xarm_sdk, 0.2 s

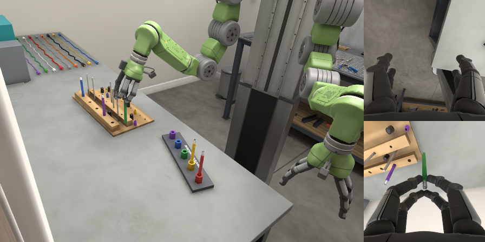R 502 -331 186, 39 -17 -91, 40 92 0, 6, tips 18 -10 147, 18 12 147, -18 5 146, -18 -7 146. L 452 376 177, 0 0 -100, 0 -100 0, 126, tips 18 74 147, 18 -74 147, -18 -74 147, -18 74 147. Base. Camera 1054 394 670, -67 -51 -54, -65 76 8
right.set_servo_cartesian([502.0, -331.1, 185.9, -179.8, 25.1, 156.4])
right.set_gripper_position(39)
right.move_thumb(18.4, -9.7, 146.6)
right.move_index(18.4, 12.1, 146.5)
right.move_middle(-18.4, 4.8, 145.8)
right.move_ring(-18.4, -6.7, 145.7)
left.set_servo_cartesian([451.6, 375.9, 176.6, -179.9, 0.1, 0.0])
left.set_gripper_position(850)
left.move_thumb(18.4, 74.0, 146.6)
left.move_index(18.4, -74.1, 146.5)
left.move_middle(-18.4, -74.1, 146.5)
left.move_ring(-18.4, 74.1, 146.5)
base.move(0.0, 0.0, 0.0)

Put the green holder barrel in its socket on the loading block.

right.set_servo_cartesian([491.5, -280.7, 188.3, -179.7, 25.1, 152.5])
right.set_gripper_position(0)
right.move_thumb(18.4, -1.1, 143.1)
right.move_index(18.4, -0.8, 141.1)
right.move_middle(-18.4, -6.0, 140.3)
right.move_ring(-18.4, 3.4, 141.1)
left.set_servo_cartesian([451.6, 376.3, 176.5, -180.0, 0.1, 0.0])
base.move(-0.2, -0.1, 0.0)
